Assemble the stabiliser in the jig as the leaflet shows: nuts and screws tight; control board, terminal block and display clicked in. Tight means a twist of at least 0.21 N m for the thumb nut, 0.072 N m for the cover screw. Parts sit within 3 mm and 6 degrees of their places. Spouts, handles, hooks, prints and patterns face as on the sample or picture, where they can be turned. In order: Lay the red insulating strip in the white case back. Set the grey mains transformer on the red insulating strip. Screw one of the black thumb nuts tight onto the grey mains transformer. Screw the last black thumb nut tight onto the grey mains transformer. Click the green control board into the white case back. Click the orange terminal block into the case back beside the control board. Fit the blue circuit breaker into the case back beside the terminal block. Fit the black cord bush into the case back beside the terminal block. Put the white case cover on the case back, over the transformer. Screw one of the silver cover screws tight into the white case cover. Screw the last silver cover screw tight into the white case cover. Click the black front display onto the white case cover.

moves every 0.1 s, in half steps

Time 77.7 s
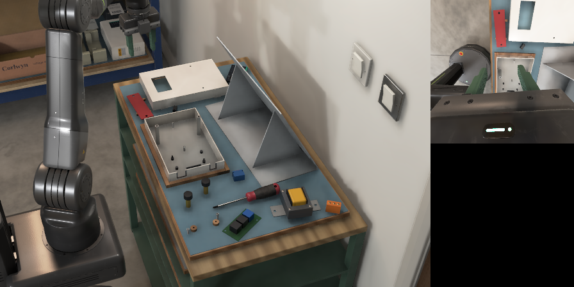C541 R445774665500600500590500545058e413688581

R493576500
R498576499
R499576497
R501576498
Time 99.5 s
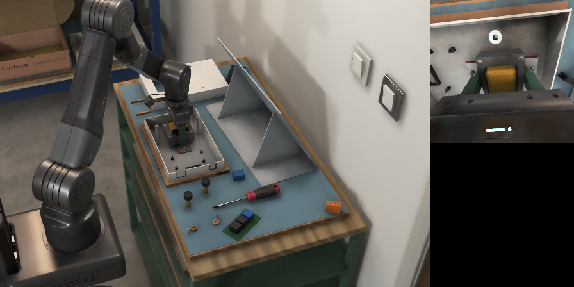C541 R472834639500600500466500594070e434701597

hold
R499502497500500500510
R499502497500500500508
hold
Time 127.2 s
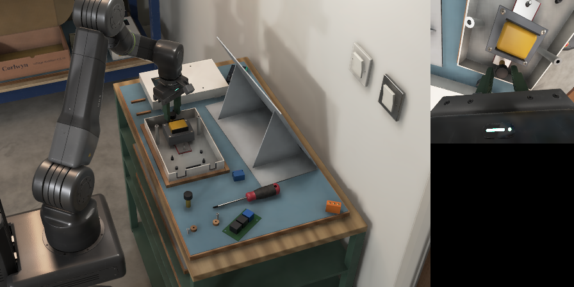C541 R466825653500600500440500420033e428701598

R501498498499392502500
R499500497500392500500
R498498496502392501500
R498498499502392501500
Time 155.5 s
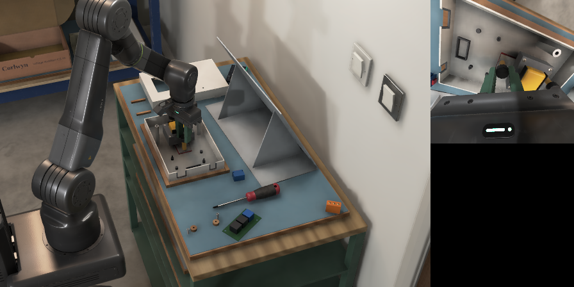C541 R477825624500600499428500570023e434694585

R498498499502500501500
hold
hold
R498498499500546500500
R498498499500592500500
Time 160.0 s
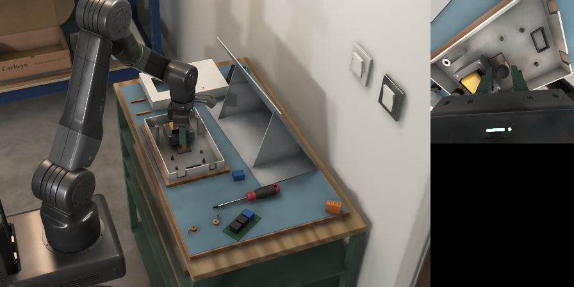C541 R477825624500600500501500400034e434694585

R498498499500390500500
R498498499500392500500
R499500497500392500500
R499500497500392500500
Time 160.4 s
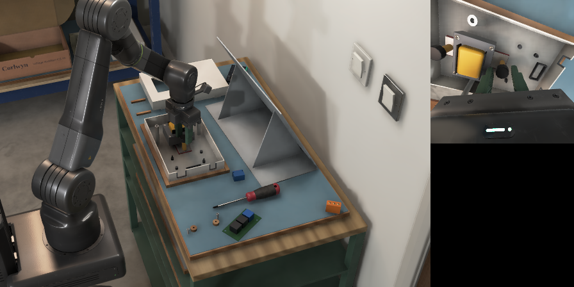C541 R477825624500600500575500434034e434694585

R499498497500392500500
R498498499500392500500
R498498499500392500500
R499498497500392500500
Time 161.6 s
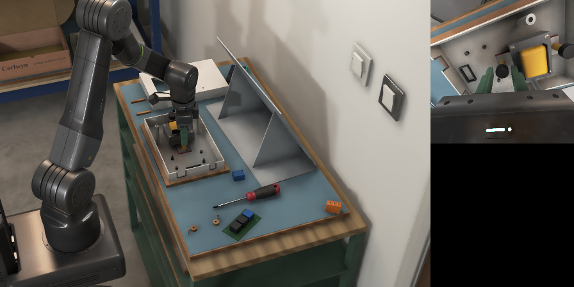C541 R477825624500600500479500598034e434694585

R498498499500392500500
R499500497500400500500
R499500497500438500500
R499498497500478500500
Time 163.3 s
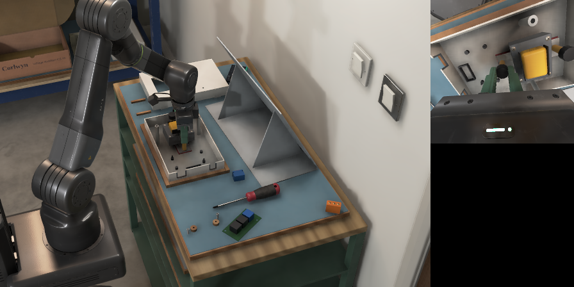C541 R477825624500600500497500600020e434694585

R499498497500608500500
R499498497500608500500
R499498497500608500500
R499498497500608500500
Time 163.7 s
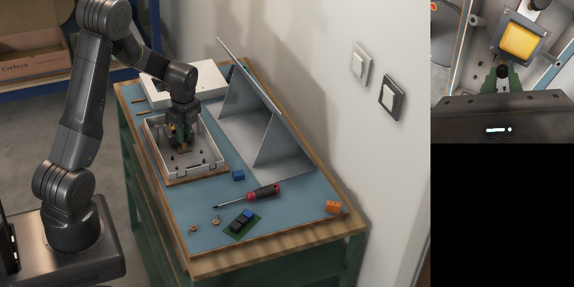C541 R477825624500600500572500570020e434694585

R499498497500608500500
R499498497500610500500
R499498497500610500500
R499498497500608500500
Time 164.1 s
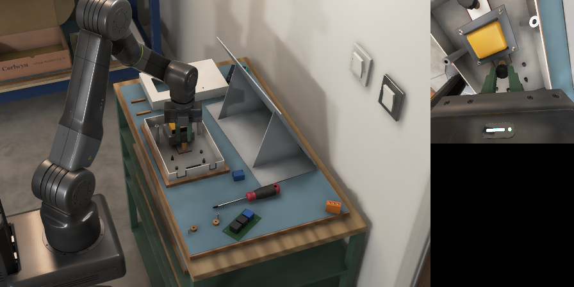C541 R477825624500600500600500504020e434694585

R499498497498608499500
R499498497498608499500
R499498497500608500500
R501498496500608500500
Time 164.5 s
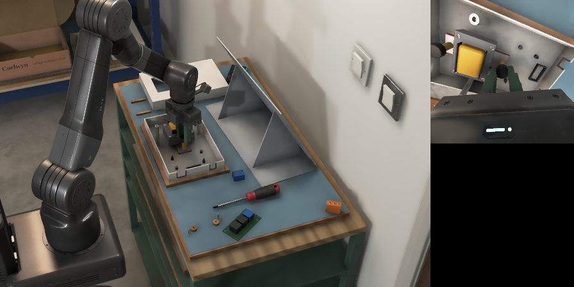C541 R477825624500600500562500422020e434694585

R501496496498608499500
R499496497498610499500
R499496497498610499500
R499496497498608499500
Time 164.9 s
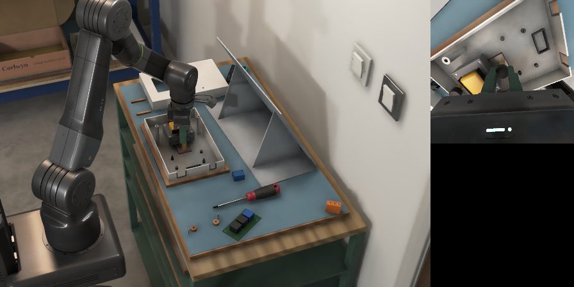C541 R477825624500600500494500400020e434694585

R501496496498608499500
R501496496498608499500
R501496496498608499500
R501496496500608500500
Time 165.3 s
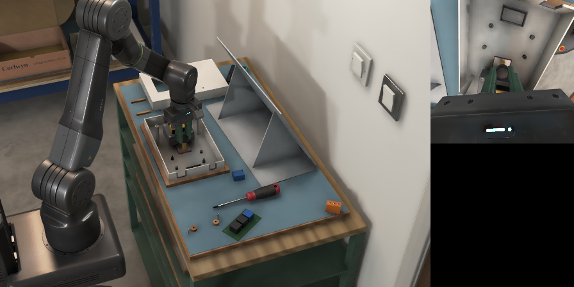C541 R477825624500600500416500446020e434694585

R499496497500608500500
R499496497500610500500
R498496496499602502513
R498496496499562502500
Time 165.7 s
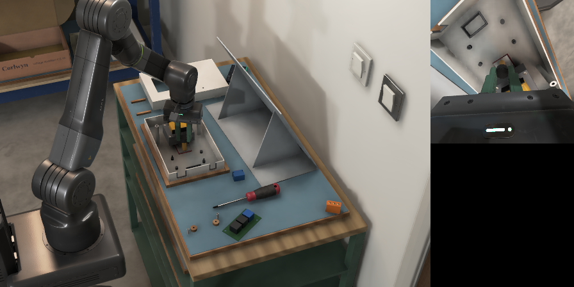C541 R477825624500600500403500524020e434694585

R499496494500520500500
hold
hold
R498498499
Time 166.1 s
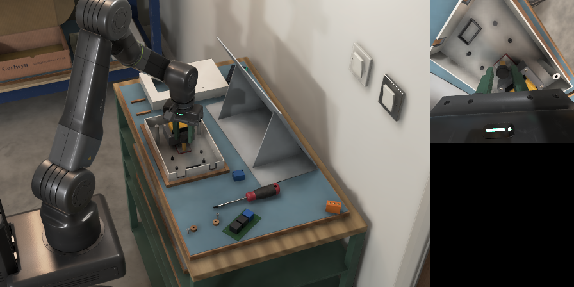C541 R477825624500600500406500533033e434694585

R500500500500492500500
R498500499500454500500
R499498497500414500500
R499498497500396500500
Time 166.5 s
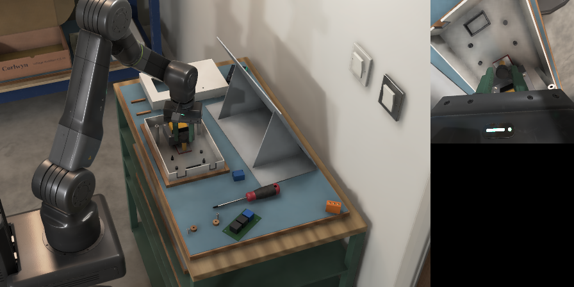C541 R477825624500600500400500509033e434694585

R498500499500392500500
R498500499500390500500
R499498497500390500500
R499498497500392500500
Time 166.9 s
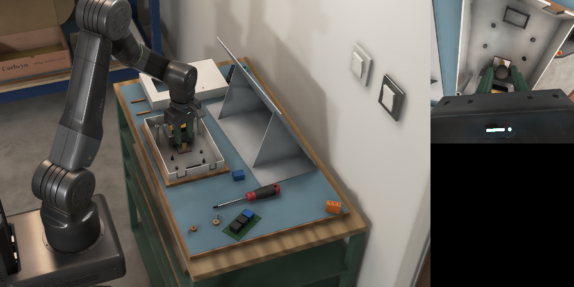C541 R477825624500600500434500425033e434694585

R501498498500392500500
R500498500500392500500
R498498499500392500500
R499500497500392500500
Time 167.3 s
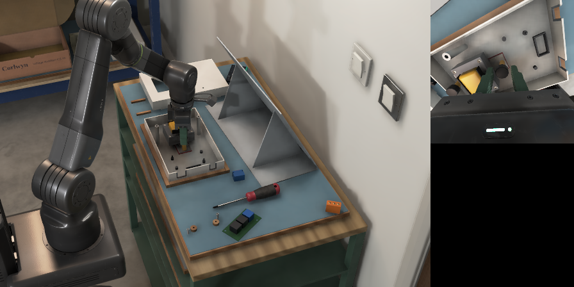C541 R477825624501600500501500400033e434694585

R499500497500392500500
R499498497499392502500
R498498499500390500500
R498498499500390500500
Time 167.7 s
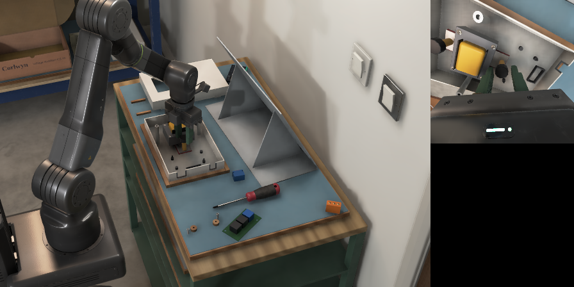C541 R477825624500600500581500442033e434694585

R499498497500392500500
R499498497500392500500
R499498497500392500500
R498500499500392500500
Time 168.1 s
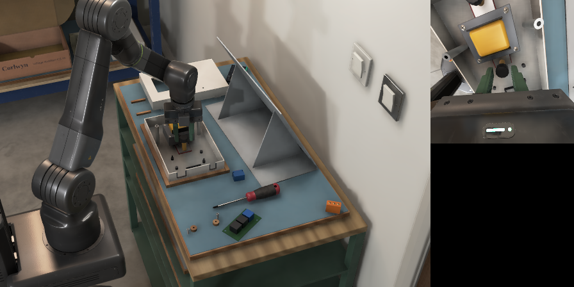C541 R477825624500600500599500511033e434694585

R498500499500392500500
R499498497500392500500
R499498497500392500500
R499498497500392500500
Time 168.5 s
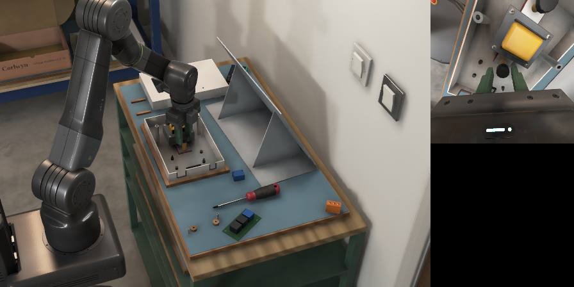C541 R477825624500600500550500587033e434694585

R500498500502390501500
R500498500502390501500
R499500497500392500466
R499500497500392500500
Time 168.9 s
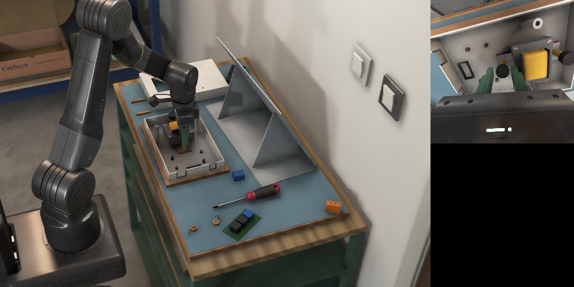C541 R477825624500600500469500595033e434694585

R499498497500400500500
R499498497500438500500
hold
hold
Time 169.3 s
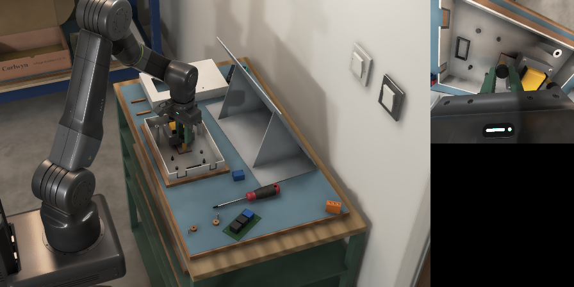C541 R477825624500600500428500570023e434694585

R499498497500500500500
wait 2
R499498497500546500500
R499498497500592500500
R499498497500608500500
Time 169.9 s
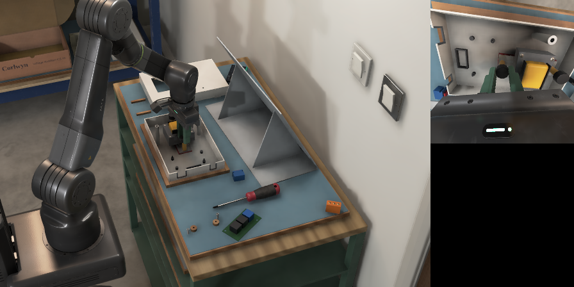C541 R477825624500600500456500590023e434694585

R499498497501608498500
R499498497501608498500
R499498497500608500500
R499498497500608500500
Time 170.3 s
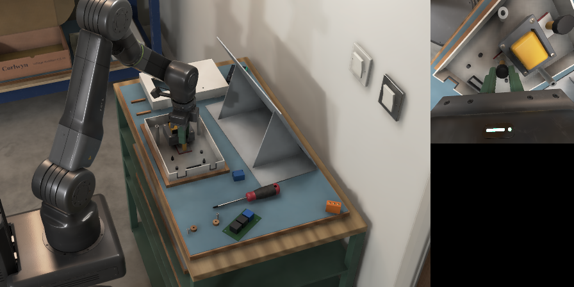C541 R477825624499600500537500593023e434694585

R499498497500610500500
R499498497500610500500
R499498497498608499500
R499498497498608499500
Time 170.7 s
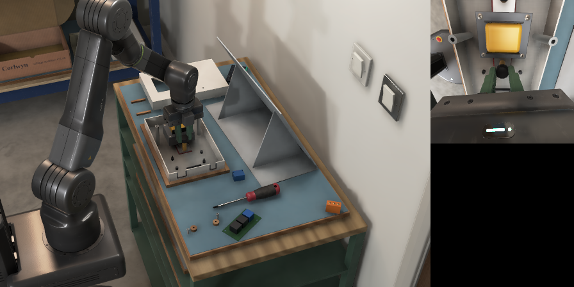C541 R477825624500600500594500534023e434694585

R499498497500608500500
R499498497500608500500
R499498497498608499500
R498498496498608499500
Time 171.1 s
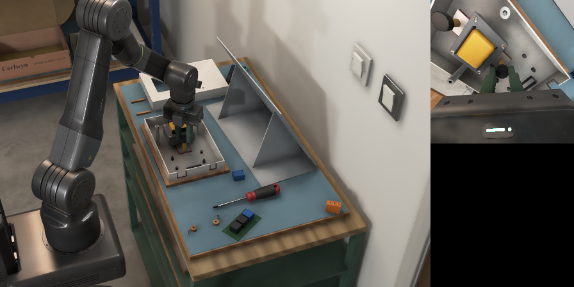C541 R477825624500600500589500454023e434694585

R498498496500610500500
R498498496500610500500
R498498496498608499500
R498498496500608500500
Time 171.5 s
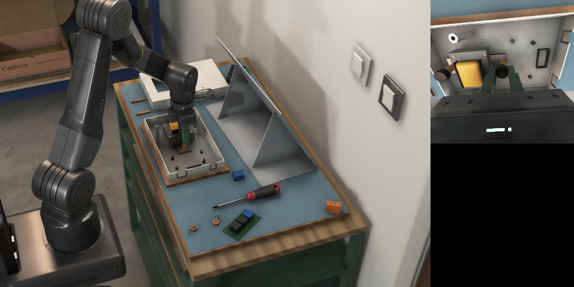C541 R477825624500600500525500403023e434694585

R498498496500608500500
R498498496500608500500
R498498496500608500500
R498498496499608502500
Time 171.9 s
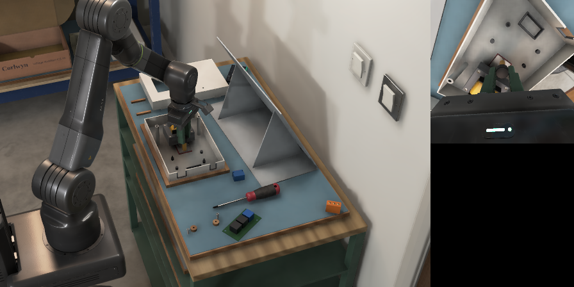C541 R477825624500600500454500411023e434694585

R498498496499608502500
R498498496500608500500
R498498499500610500500
R498498499499610502500
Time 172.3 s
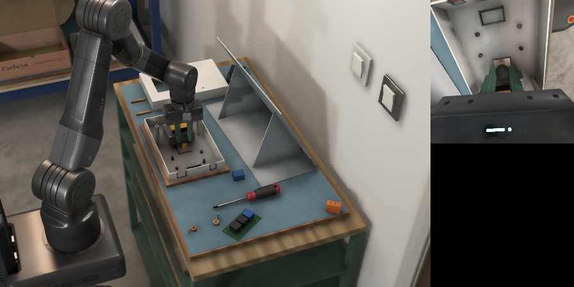C541 R477825624500600500401500485023e434694585

R499498497500600500511
R499498497500562500500
hold
hold
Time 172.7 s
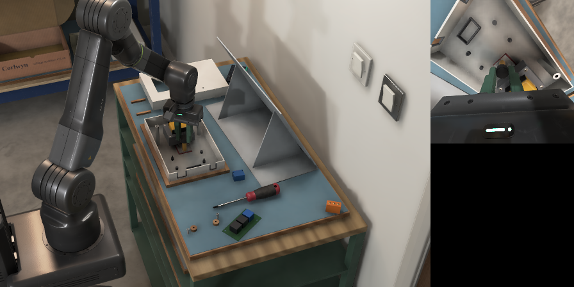C541 R477825624500600500406500533023e434694585

R499498497500500500500
R498498499
R498498499500492500500
R498498499500454500500
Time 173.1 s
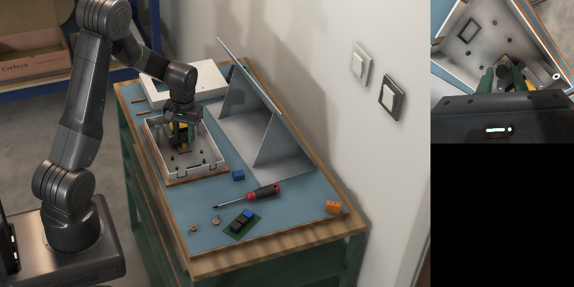C541 R477825624500600500405500531034e434694585

R499498497500412500500
R499500497500394500500
R499500497500392500500
R498498499499392502500
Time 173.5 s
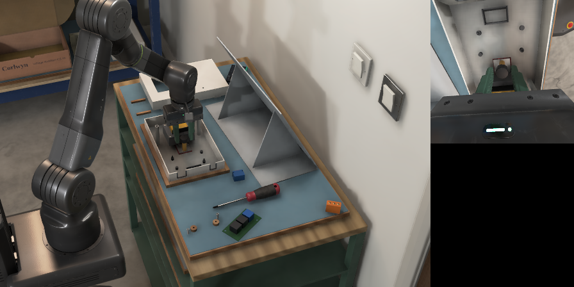C541 R477825624500600500409500458034e434694585

R498498499499392502500
R499500497502392501500
R499498497502392501500
R499498497500392500500
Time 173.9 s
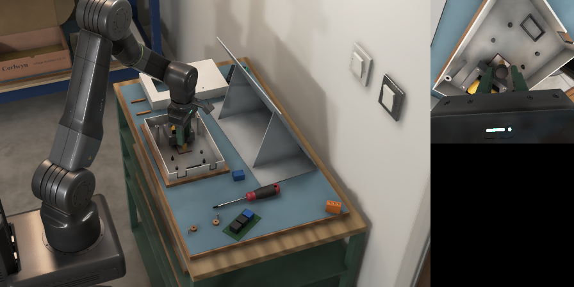C541 R477825624500600500470500405034e434694585

R500498500500392500500
R498498499500392500500
R499500497500392500500
R499500497500392500500
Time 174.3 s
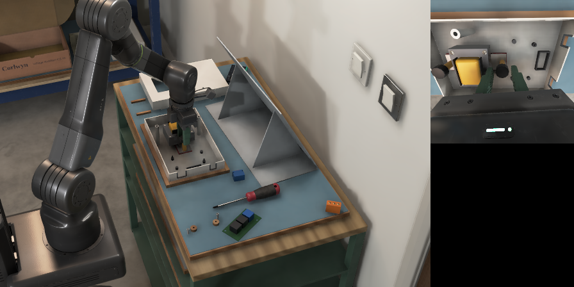C541 R477825624500600500550500414034e434694585

R499498497500392500500
R499498497500392500500
R498498499500392500500
R498498499500392500500
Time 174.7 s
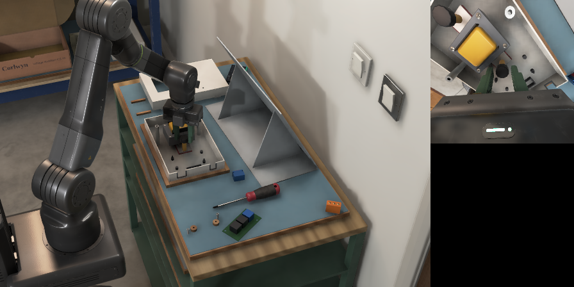C541 R477825624500600500595500469034e434694585

R499498497500390500466
R499500497500390500500
R499500497500400500500
R498498499500438500500
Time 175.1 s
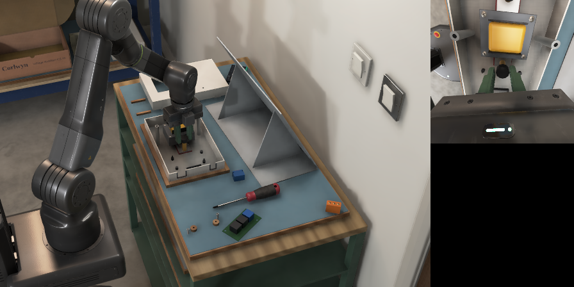C541 R477825624500600500582500557023e434694585

hold
hold
hold
hold
hold
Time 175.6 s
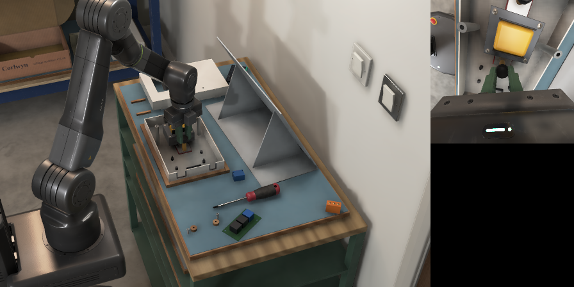C541 R477825624500600500577500564021e434694585

R499498497500546500500
R499498497500592500500
R499498497500606500500
R498498499500608500500
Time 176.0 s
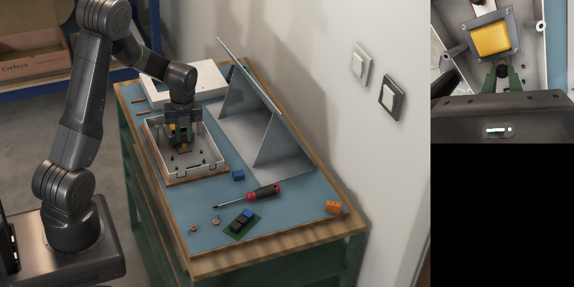C541 R477825624500600500600500504020e434694585

R498498499500610500500
R499498497500608500500
R499498497501608498500
R499498497501608498500
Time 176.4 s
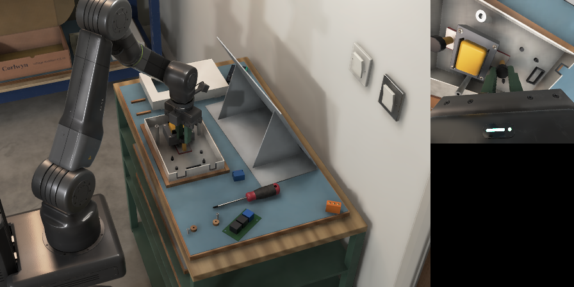C541 R477825624500600500577500436020e434694585

R499498497500608500500
R499498497500608500500
R499498497500608500500
R499498497500608500500
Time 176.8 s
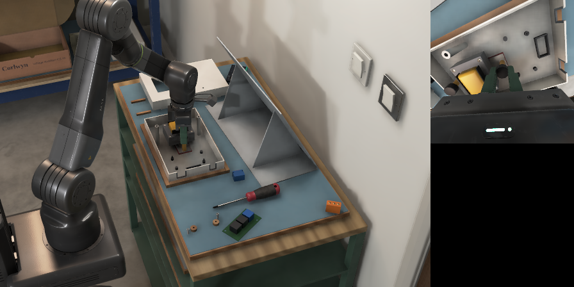C541 R477825624500600500494500400020e434694585

R499498497500610500500
R499498497500610500500
R499498497500610500500
R499498497500612500500
